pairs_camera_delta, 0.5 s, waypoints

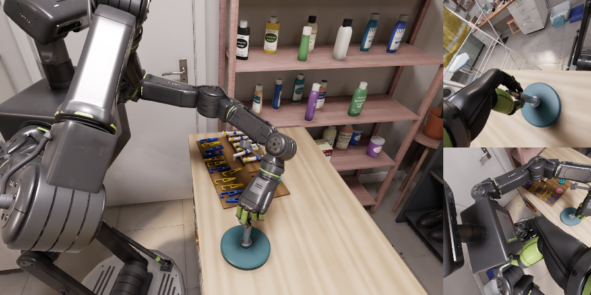R -251 -136 571, -83 38 42, 49 13 86, 49, tips 15 15 124, 21 79 125, 4 79 125, -12 80 122, -27 82 110. L 76 199 786, 0 82 58, 63 -45 63, 13, tips 16 -32 124, 24 -60 125, 6 -59 126, -10 -42 56, -22 -41 51. Base. Camera 759, 2 -81 -59

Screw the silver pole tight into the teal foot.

R: position x=+0 y=+1 z=+0 grip=+1 thumb thumb_x=+0 thumb_y=+0 thumb_z=+0 index index_x=+0 index_y=+0 index_z=+0 middle middle_x=+0 middle_y=+0 middle_z=+0 ring ring_x=+0 ring_y=+0 ring_z=+0 little little_x=+0 little_y=+0 little_z=+0 | L: position x=-1 y=+0 z=-1 rotation rx=-0.4 ry=+13.5 rz=+10.4 grip=-13 thumb thumb_x=-2 thumb_y=-15 thumb_z=-5 index index_x=-1 index_y=+7 index_z=-2 middle middle_x=+0 middle_y=+7 middle_z=-3 ring ring_x=+0 ring_y=+0 ring_z=+0 little little_x=+1 little_y=+0 little_z=+0 | base forward=+0 left=+0 turn_left=+0.0
